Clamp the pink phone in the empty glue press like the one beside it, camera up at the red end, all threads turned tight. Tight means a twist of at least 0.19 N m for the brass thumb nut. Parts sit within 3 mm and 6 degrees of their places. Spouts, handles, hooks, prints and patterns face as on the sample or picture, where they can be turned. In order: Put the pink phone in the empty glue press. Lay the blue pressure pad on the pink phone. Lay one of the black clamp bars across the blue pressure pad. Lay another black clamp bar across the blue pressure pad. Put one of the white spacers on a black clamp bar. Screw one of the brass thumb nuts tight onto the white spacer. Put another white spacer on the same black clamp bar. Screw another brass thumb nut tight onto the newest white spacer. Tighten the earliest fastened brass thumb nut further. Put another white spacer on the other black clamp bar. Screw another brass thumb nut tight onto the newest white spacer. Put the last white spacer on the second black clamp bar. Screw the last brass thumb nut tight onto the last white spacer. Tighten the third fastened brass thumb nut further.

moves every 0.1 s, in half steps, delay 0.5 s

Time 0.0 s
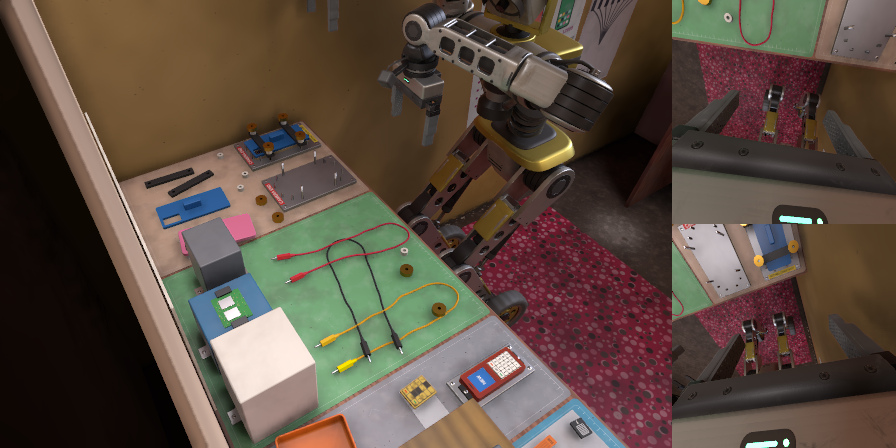C546 R491623534500600500457500590110e562580540 L538650463500600500457500590110e594607419

hold
B500500502
B501500507
B503500513
B505500520
B507500527
R500500498 B508500535
L500500498 B509500541
B510501546
B511501552
B512501558
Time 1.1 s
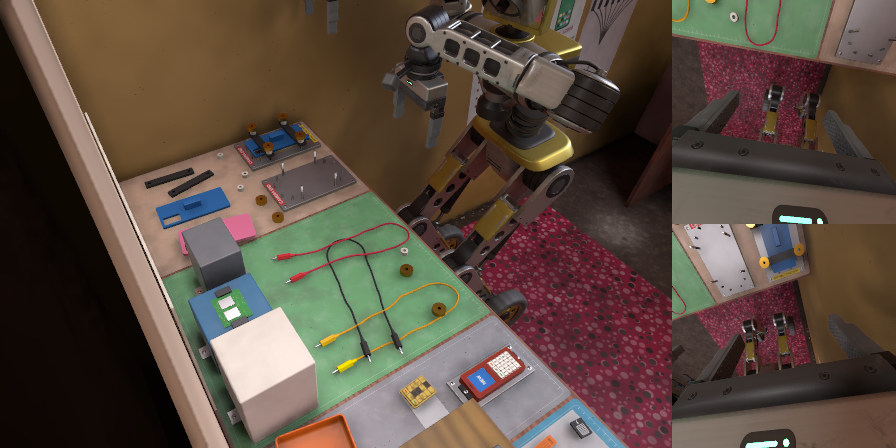C546 R490623528500600500453500588110e560580536 L540650459500600500453500588110e599607417

R500500498 L502500500 B514501563
B515501567
B516501571
B516501575
B517501578
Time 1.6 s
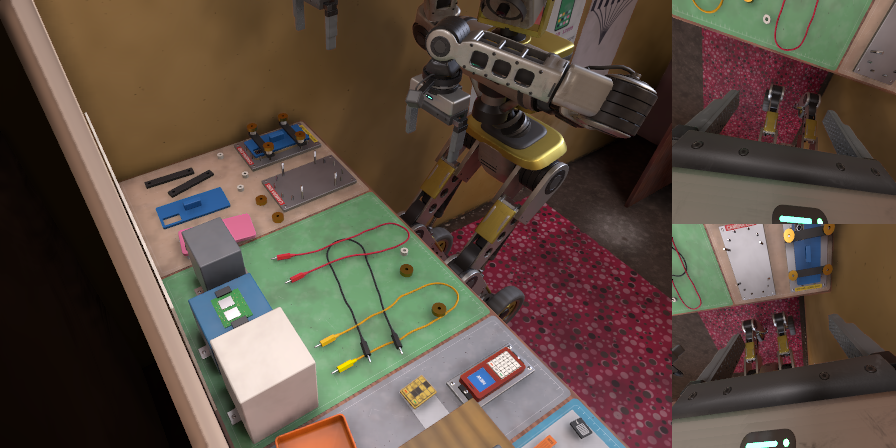C546 R487623505500600500439500579110e555580524 L549650445500600500439500579110e615607414

B518501581
B519501583
B519501585
B519502586
L502500500 B519502587
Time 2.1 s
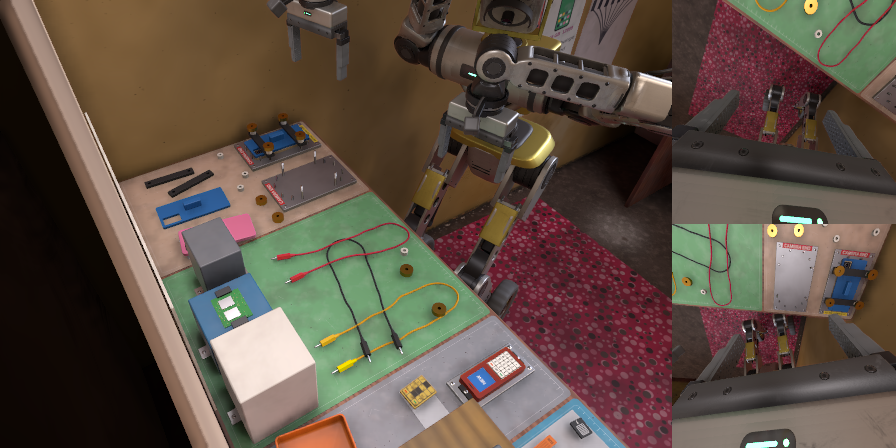C546 R491623473500600500422500563110e552580509 L565650429500600500422500563110e634607414

B519502586
B518501585
B518501584
L500500500 B518501583
B518502581
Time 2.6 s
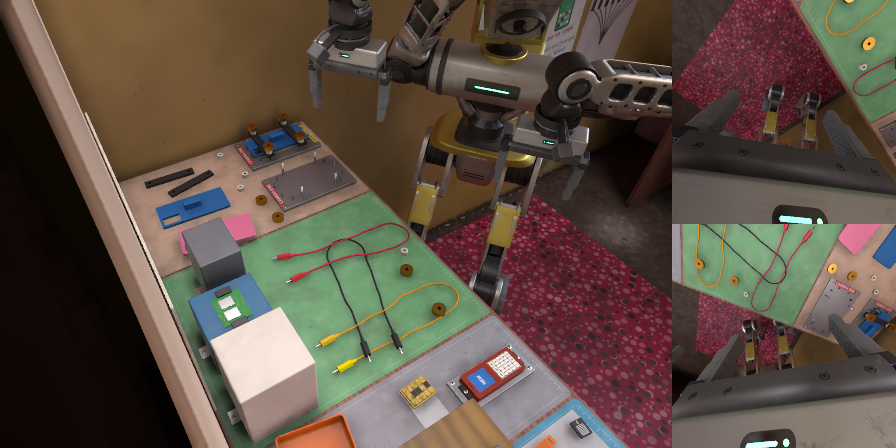C546 R509623429500600500406500533110e556580481 L593650413500600500405500533110e666607423

B517502578
B516501574
B515501570
B515501566
B514501561
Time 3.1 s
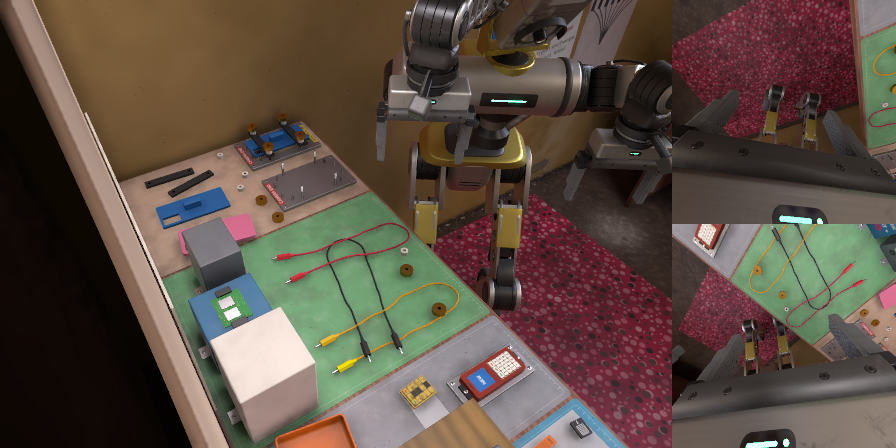C546 R534623400500600500400500505110e563580465 L620650408500600500400500505110e685607436

B512500556
L498500500 B511500551
B510500545
B509501539
R498500500 B507501532
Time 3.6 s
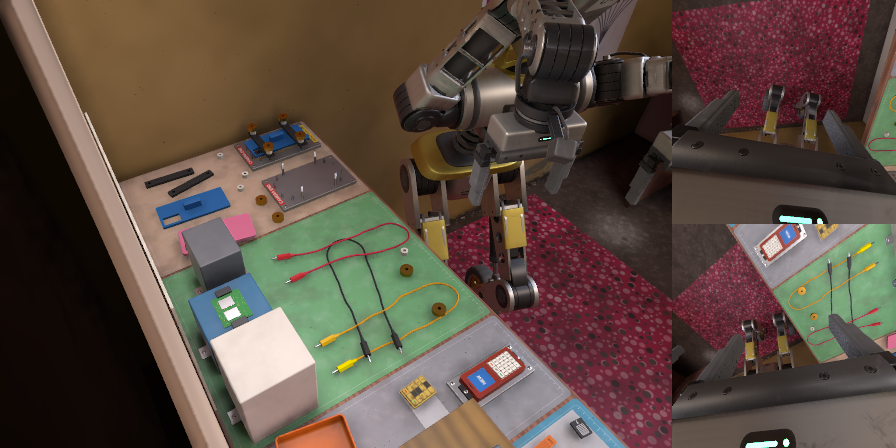C546 R569623378500600500403500476110e579580447 L648650410500600500403500476110e704607458

B505500526
L498498500 B504500519
B503500512
R498500500
B504500494
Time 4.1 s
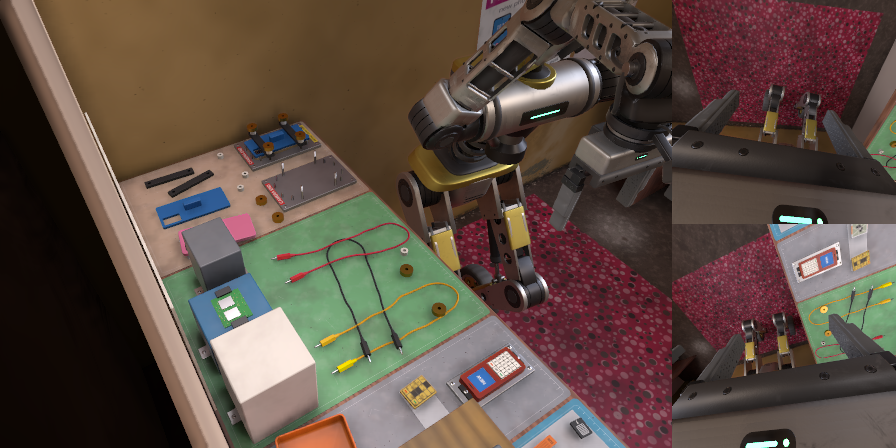C546 R591623370500600500408500460110e588580441 L664650416500600500409500459110e710607471

L498500500 B511499481
R500502498 B520499466
B528499453
R498502500 L498502498 B534499441
R498500500 L498500498 B539498433
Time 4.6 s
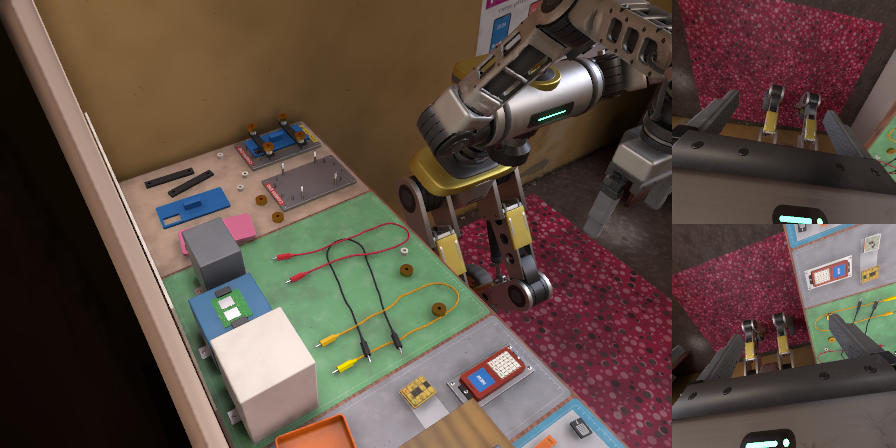C546 R597623368500600500410500455110e591580439 L668650417500600500411500455110e711607473

B542497428
B543497426
B542497427
L500500500 B540497431
B535498439
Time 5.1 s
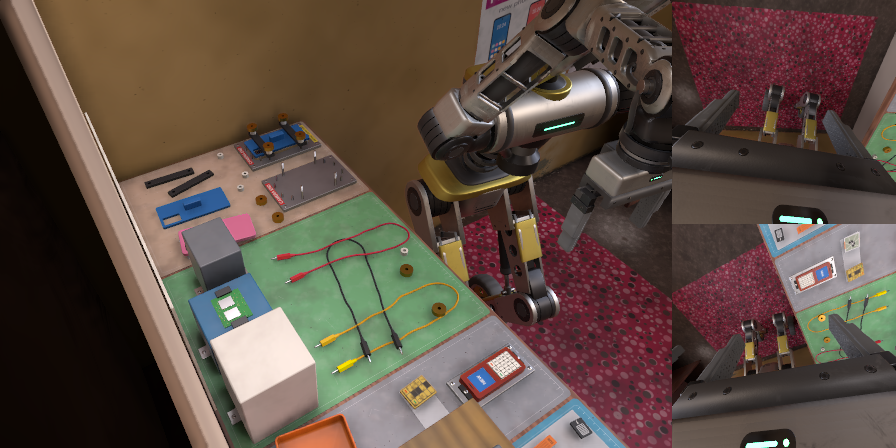C546 R583623358500600500404500470110e587580427 L660650395500600500405500470110e711607438

B529498449
B522499461
B514500475
R502500500 L502500502 B506500489
R504498501 L504500503 B502500492
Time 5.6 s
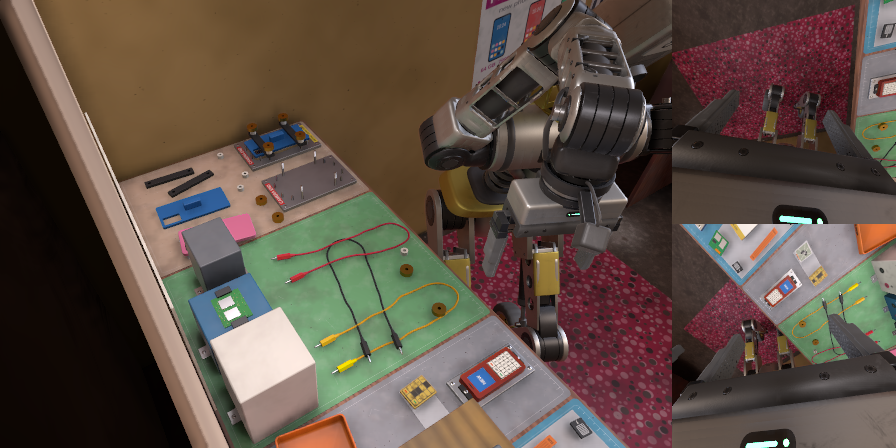C546 R558623346500600500400500494110e580580414 L642650363500600500400500494110e704607398

B502500482
B504500467
R498502500 L498500500 B507500454
B509500444
R498500502 L498500500 B510499435
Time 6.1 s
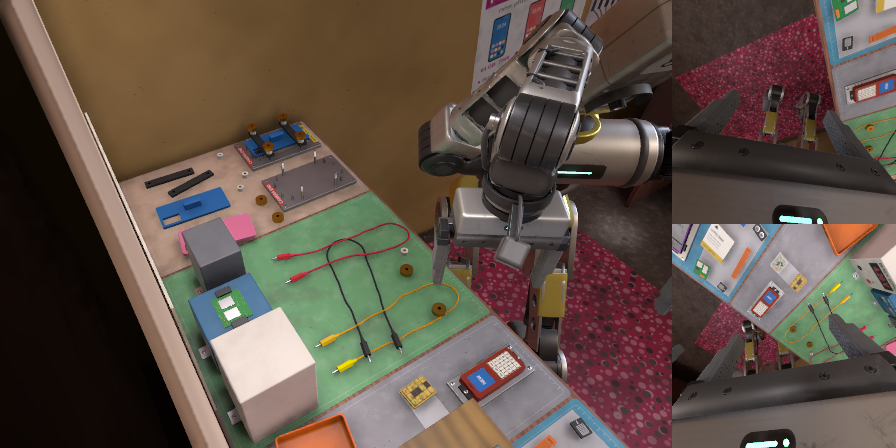C546 R545623342500600500400500507110e575580407 L630650349500600500400500506110e696607376

B510499428
B510499424
B511499423
B511499425
B510500430
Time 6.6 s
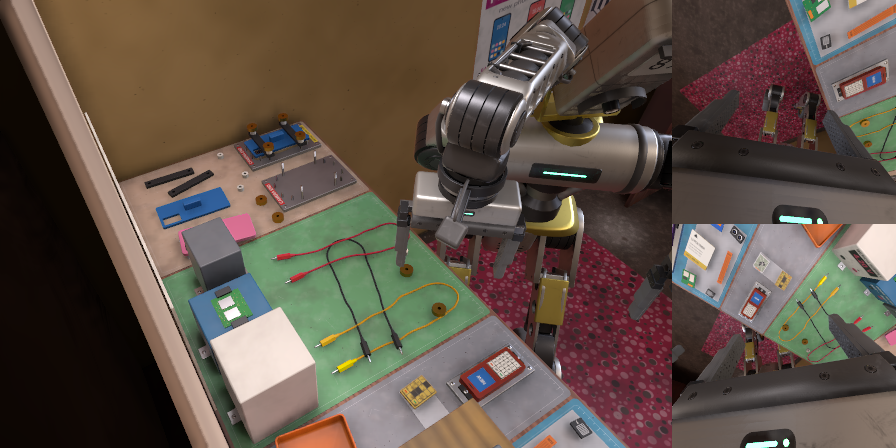C546 R532623349500600500402500520110e570580409 L617650344500600500402500519110e686607362

B509500437
B507500445
B506499456
B504500469
R502500498 B503500483
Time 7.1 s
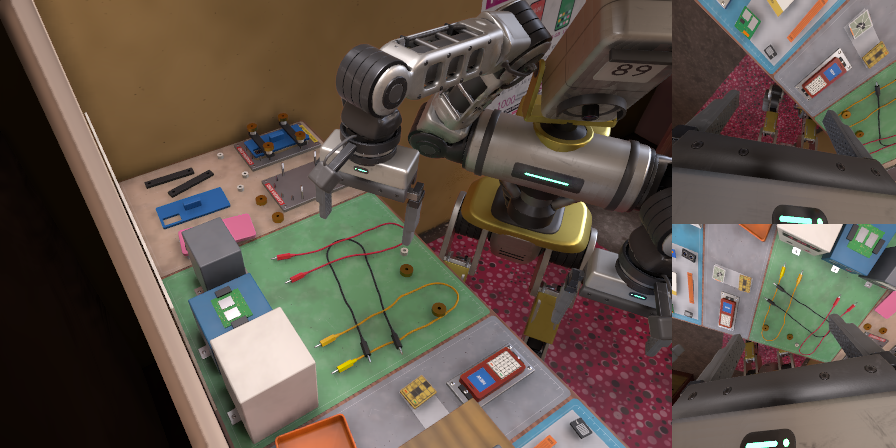C546 R506623368500600500411500546110e559580415 L587650339500600500411500545110e658607338

R503500496 L502500498
L502500498
hold
hold
hold
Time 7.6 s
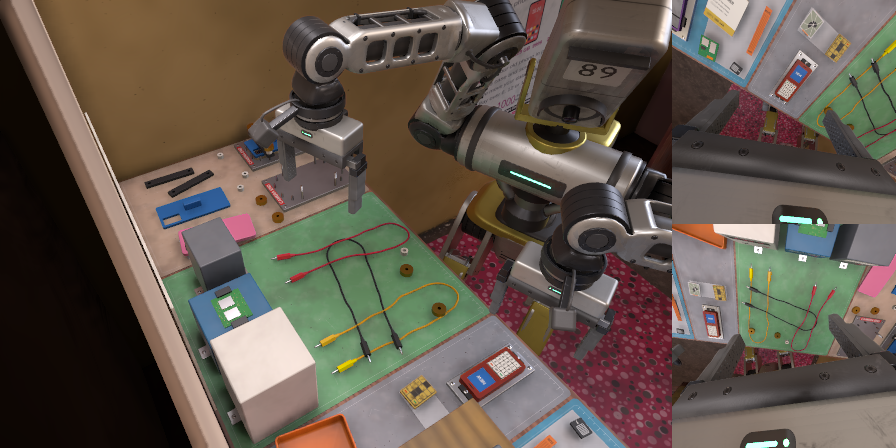C546 R492623384500600500421501562110e554580420 L567650341500600500421500561110e636607327

L531500477
L561500457
L577500447
L570500450
L542500469
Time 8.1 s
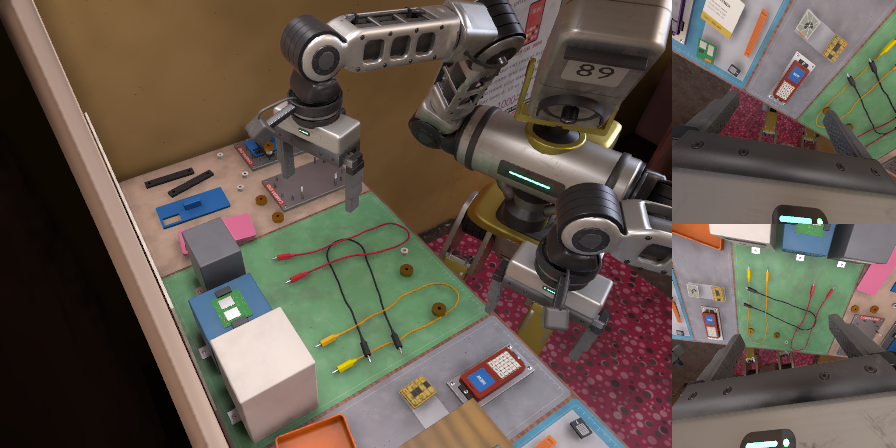C546 R492623384500600500422500562110e553580420 L566650341500600500421500562110e635607326

L514500488e516498503
hold
hold
hold
R498500500
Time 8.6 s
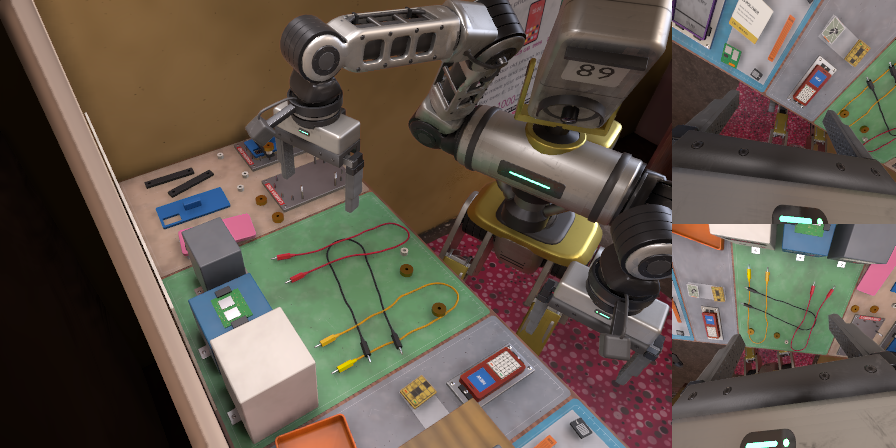C546 R492623384500600500422500562110e553580420 L581650330500600500421500562110e651613324

R494502501500502502500
R486504501500504502500
R479508502502506502500
R471510503501508504500
R464512505501508506500
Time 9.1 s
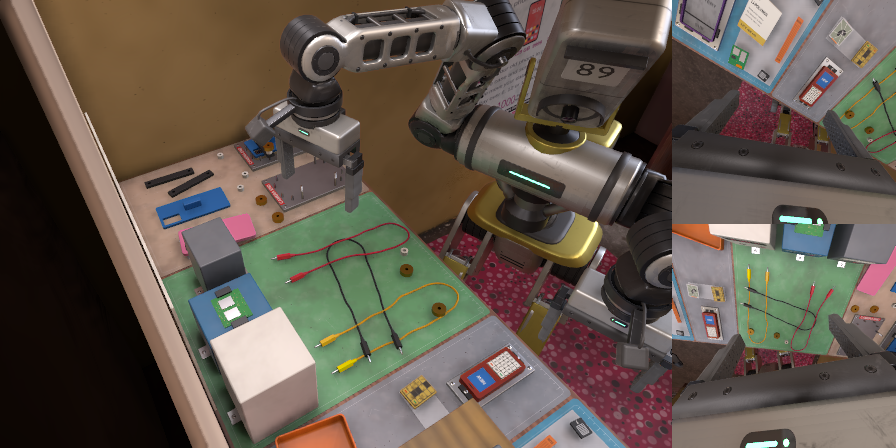C546 R492623384500600500422500562110e553580420 L582650330500600500421500562110e652612325

R458514506500510508500
R449518509502512511500
R443520512504514511500
R436522514504516513500
R431524520505518515500e472522476
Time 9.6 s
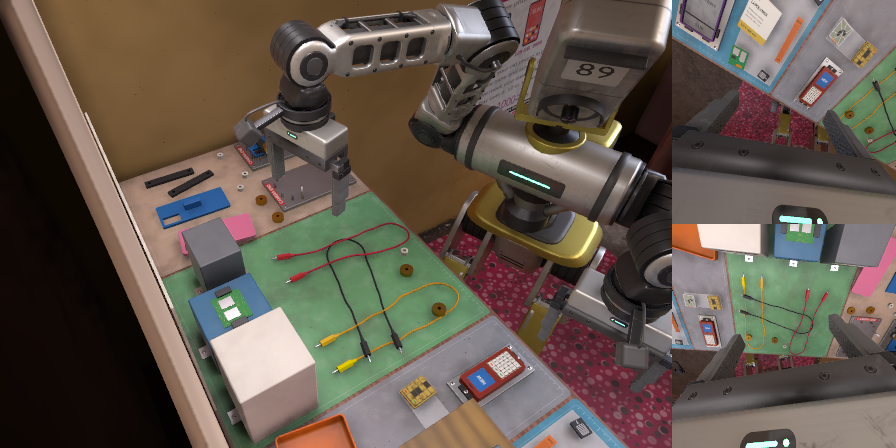C546 R487625385497600500425498566110e551581419 L582650330500600500421500562110e652612325

R426526525507518518500e470526474
R421528528507518518500e466528475
R416528533508520520500
R411528538512520525500
R408526544513518527500
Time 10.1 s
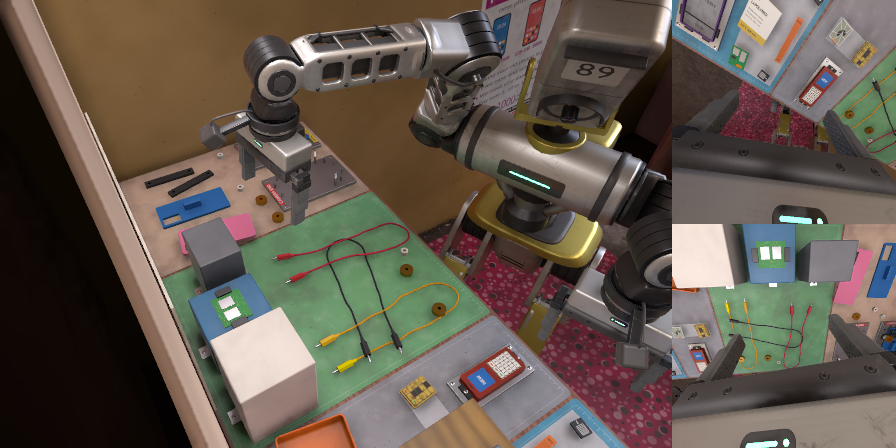C546 R470630389486599505436487576110e543585414 L582650330500600500421500562110e652612325

R409524550515518527500
R408520556517516528500e459548472
R412518559519514528500e459556470
R419514562521512526500e460558474
R430508560520508522500e465556479
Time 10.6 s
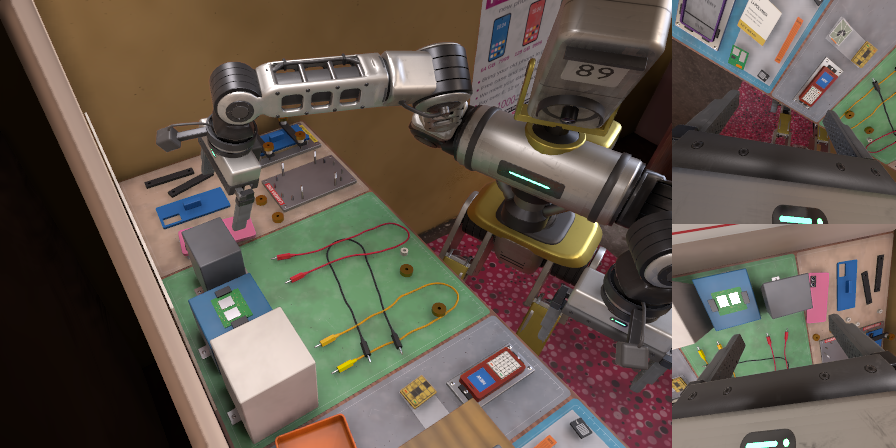C546 R447638398469594518454469584110e534593408 L582650330500600500421500562110e652612325

R443500556519502518500e469554482
R460496551516498511500e475550483
R475492544513494505500e480546486
R488488532509488498500e484540489
R499482518503482494500e488538490
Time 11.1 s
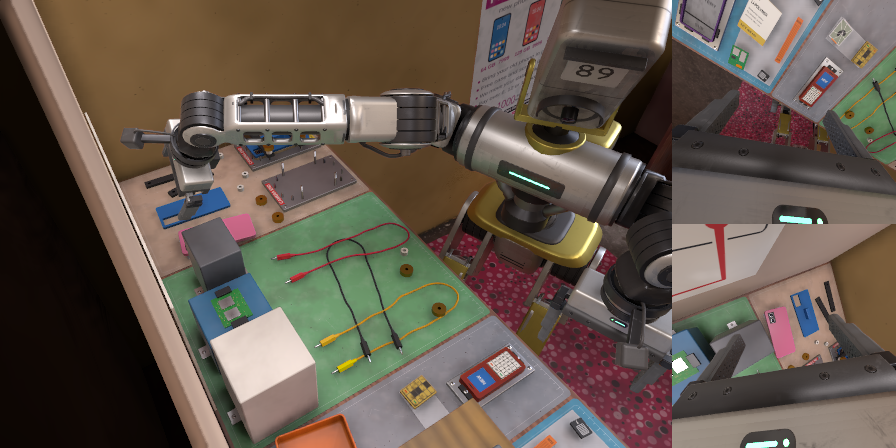C546 R427642412454581536473448581110e525604402 L582650330500600500421500562110e652612325

R503474505501474494500e492534490
R506468489499468494500e493532493
R507460475501460496500e491530494
R507454463502452500500e493530495
R510444449505446507500e497532493
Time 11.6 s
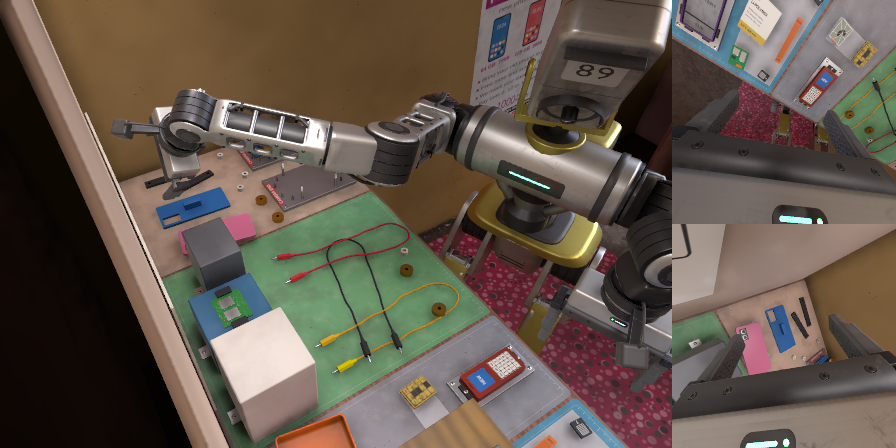C546 R419639424447574541470438573110e517618398 L582650330500600500421500562110e652612325

R514434437510442514500e500532492
R520424428512442521500e501532492
R524418425514446525500e494532497
R532414427511454529500e494532499
R540410428508464534500e494528499
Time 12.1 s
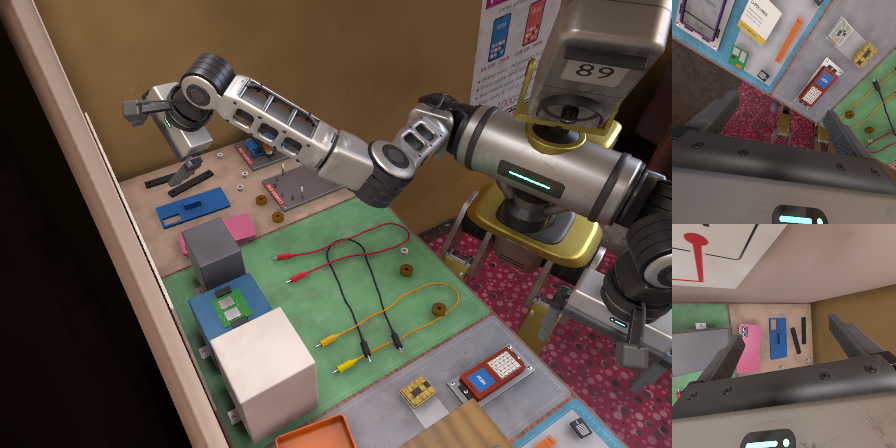C546 R421628416436574519444437554110e516627396 L582650330500600500421500562110e652612325

R550408428502474535500e496528499
R558414428498480534500e494526501
R567420427494484533500e491524502
R574430422492486533500e493528503
R581440418492484531500e491526504
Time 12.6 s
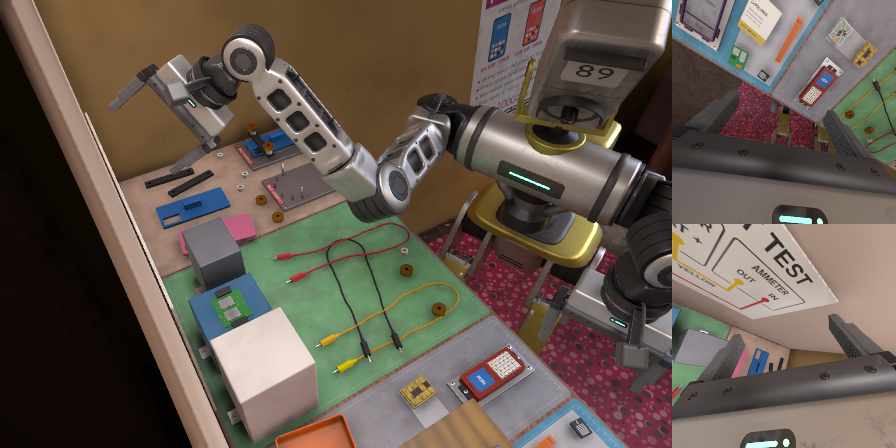C546 R429606397417555493445419520110e515635395 L582650330500600500421500562110e651613325

R583450414490484529500e484522507
R585460416487484526500e481516513
R583472418485482524500e475510516
R578484419486482520500e472504517
R569498424485484513500e470500521
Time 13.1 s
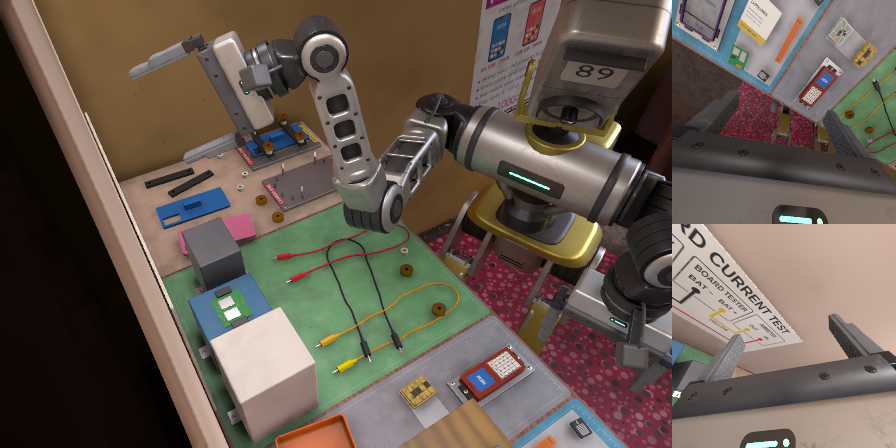C546 R448586376406527478469406516110e513642395 L582650330500600500421500562110e651613325

R558514430484486509500e462496527
R545528435487488506500e457492533
R525544442492490500500e456486537 Le498500500
R503558454497494493500e455478542
R473570470503498486500e449474553
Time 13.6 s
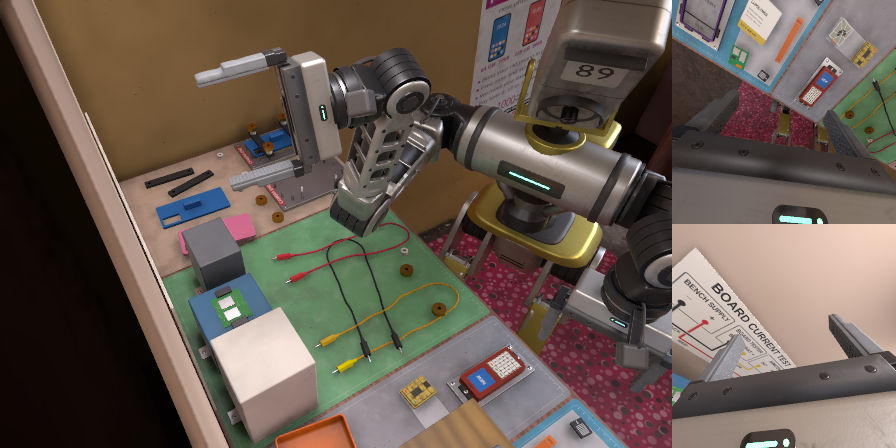C546 R469580354408505462485404523110e507644399 L582650330500600500421500562110e651613325

R442576495508506481500e448464561
R416578523513514476500e448460572
R399576552513520472500e451458578
R390572575510526467500e458456580
R391568593509530465500e464462585
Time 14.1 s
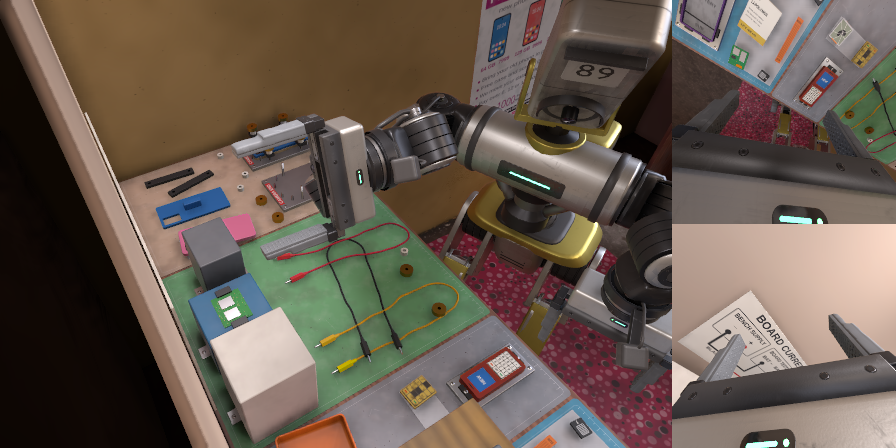C546 R475592341411504456483405526110e498642407 L582650330500600500421500562110e651612325

R398564607505532462500e471468580
R406562619502534460500e477470581
R417562625498536459500e482474582
R431562629496538458500e487480579
R445562628491538460500e491484578
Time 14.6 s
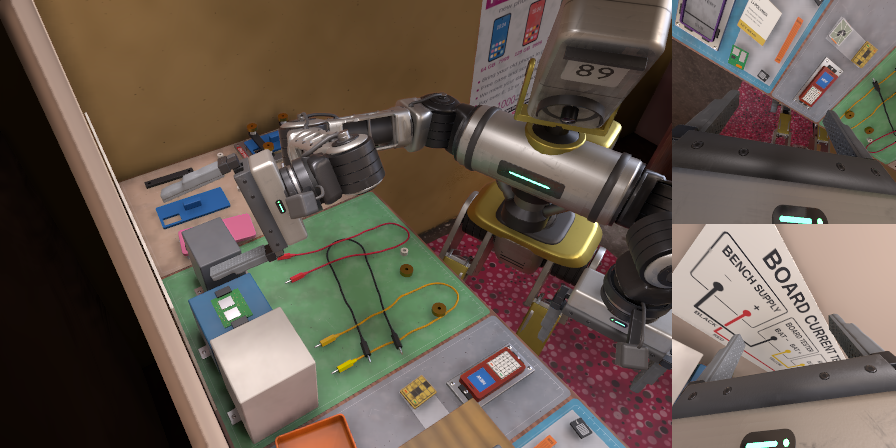C546 R448614355408533476462410522110e483630430 L582650330500600500421500562110e652613325

R458562624489538459500e494490572
R469560620487538461500e497494569
R481558612487536463500e501498569
R490554606487534463500e503500562
R496552597484532464500e503506558
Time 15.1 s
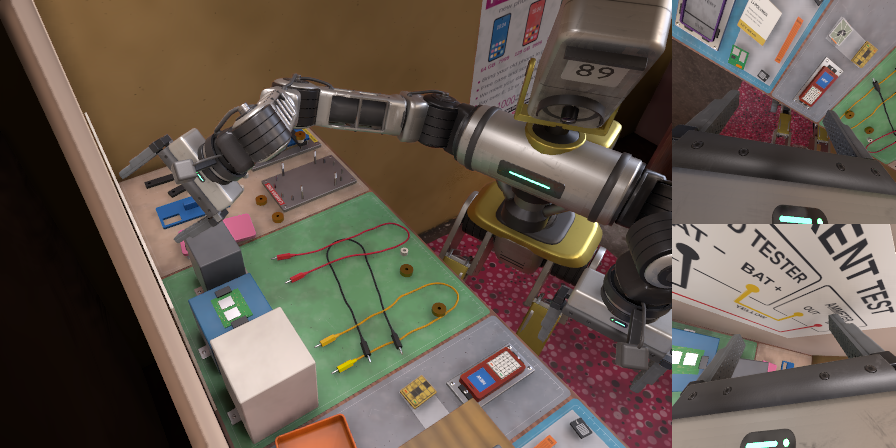C546 R427631388423564503442429541110e479624452 L582650330500600500421500562110e652612325

R502550586484532466500e506508554
R508548577486530469500e507510548
R514542568485528471500e506512544
R515538558485524473500e508510542
R517536550486522475500e507510536
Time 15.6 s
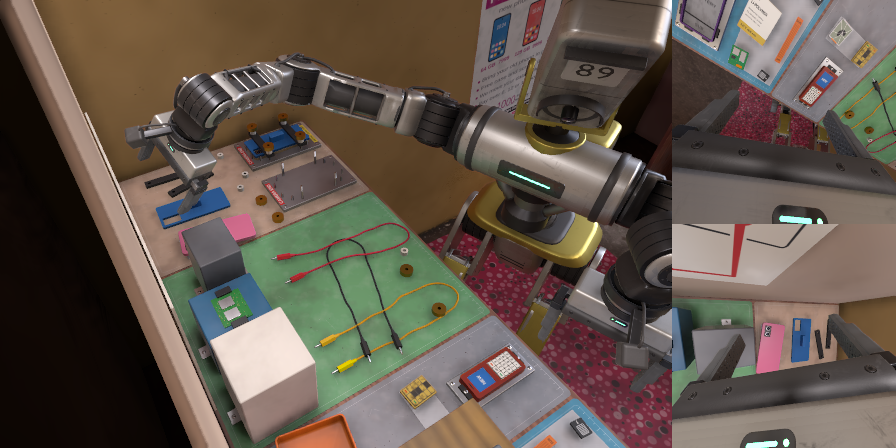C546 R422646417453587514440457568110e479624470 L582650330500600500421500562110e652612325

R516532544488520477500e508510532
R515528538490518480500
R513522529489516484500
R512520523490514486500
R511516518494510489500
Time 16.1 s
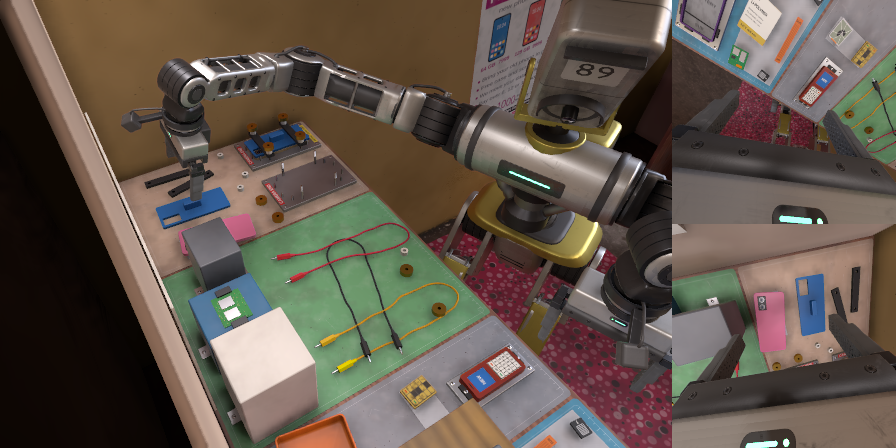C546 R425656434479597510450481584110e480626480 L582650330500600500421500562110e652612325

R508512514496508491500
R506508509497506493500
hold
R502502502498500498500
hold
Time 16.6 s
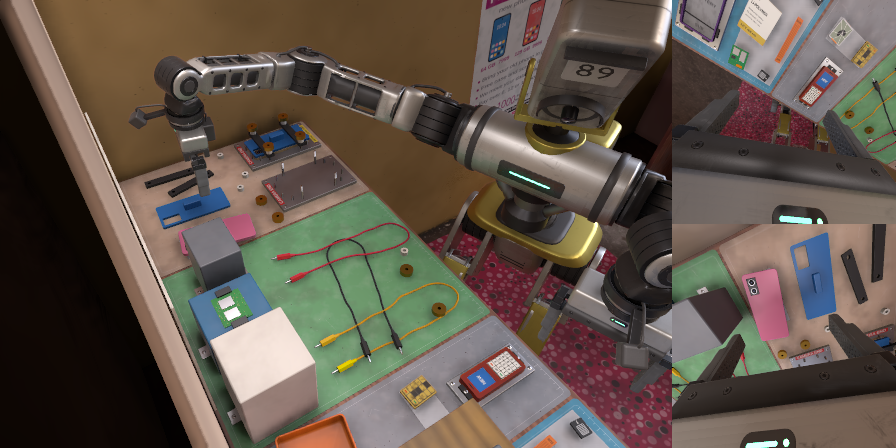C546 R429663442497600502462497593110e482630487 L582650330500600500421500562110e652612325

hold
hold
R510540480502500500483e500504502
R519582463e502514509
R517608466e500522508
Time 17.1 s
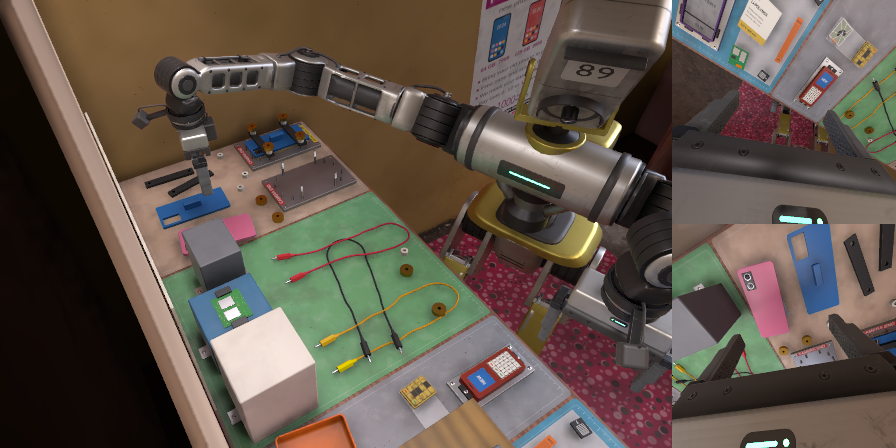C546 R430665444500600500465500594110e482631488 L582650330500600500421500562110e652612325

R510604480e502520509
R504566491e503512507
R503522496e501508504
hold
hold
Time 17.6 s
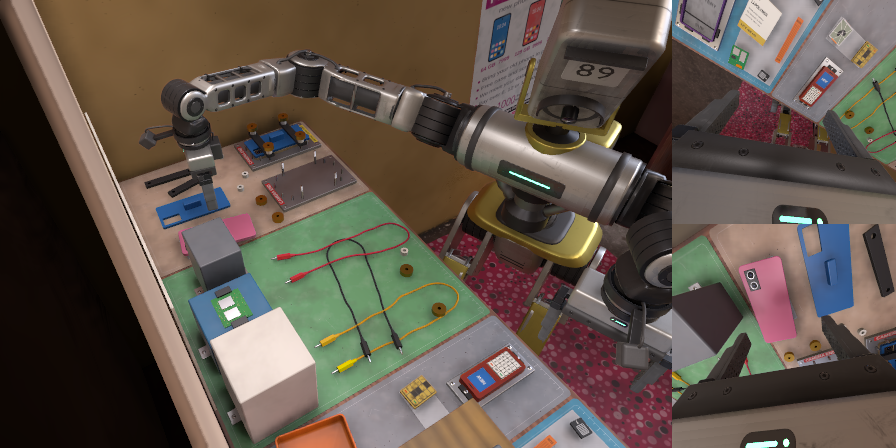C546 R432679438500600501465499594093e482634489 L582650330500600500421500562110e652612325

R496528489
R496554479
R497560483 L500500500
R499546494
R500526500
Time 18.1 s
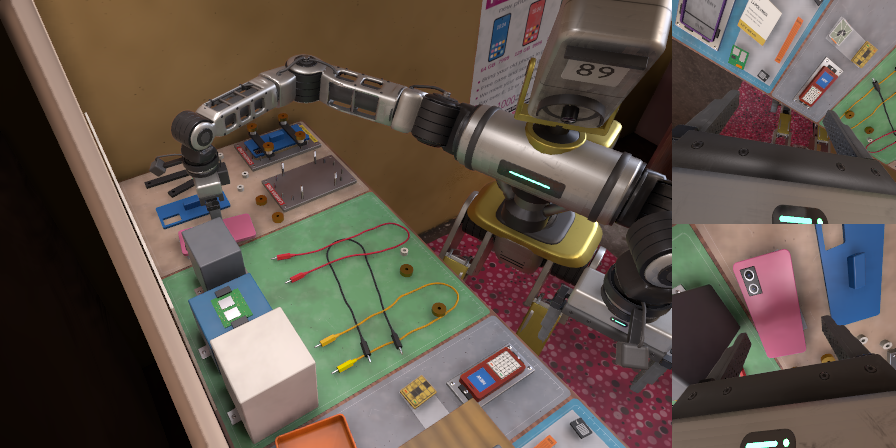C546 R433687437500600500465500594093e482635490 L582650330500600500421500562110e652612325

hold
R500500500500500502500
hold
hold
R500498500
